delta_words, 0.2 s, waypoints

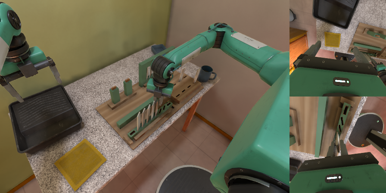R 82 556 477, 0 100 0, 94 0 -33, 16. L -329 349 348, 0 100 0, 69 0 72, 110. Camera 701, 2 74 68, 100 -3 0

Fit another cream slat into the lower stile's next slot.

R right 3 up 31 away 4 tipaway 0 open 12 L right 0
